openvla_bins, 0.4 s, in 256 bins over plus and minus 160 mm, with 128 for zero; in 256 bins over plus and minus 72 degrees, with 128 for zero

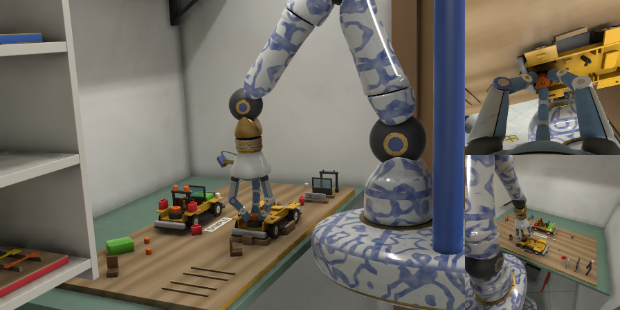R 50 134 1345, 8 97 23, 96 -14 25, 20, tips 0 -18 146, 19 7 147, -13 10 145. Base. Camera 471, -6 -98 -20

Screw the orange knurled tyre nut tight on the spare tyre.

128 128 128 128 128 128 58 128 109 134 148 140 138 107 139 138 128 128 128
